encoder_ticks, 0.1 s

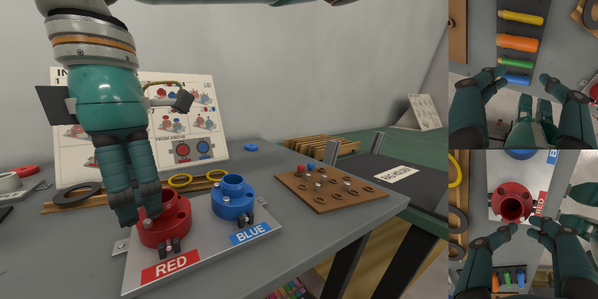R joints 105 37 -84 106 -82 80 78, 372 -1 83, -6 -3 -100, -97 -22 6, 16, tips 0 -18 145, 12 17 146, -12 13 145. L joints 84 78 -65 121 -85 89 -10, 396 248 114, -1 2 -100, 29 -96 -2, 53, tips 0 36 146, 12 -35 146, -12 -35 146. Torso joints 468. Base. Head -23 20. Camera 193 -37 208, 86 -37 -34, -40 -92 0
3243,2466,1090,3260,1116,2963,2932,16,0,-18,145,12,17,146,-12,13,145,3004,2931,1305,3427,1081,3057,1934,53,0,36,146,12,-35,146,-12,-35,146,468,0,0,2048,1782,2276

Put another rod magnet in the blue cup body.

3260,2516,1114,3294,1148,2987,2917,17,0,-17,145,12,18,146,-12,16,146,3005,2930,1304,3427,1081,3058,1934,53,0,36,146,12,-36,146,-12,-35,146,468,0,0,2048,1783,2276
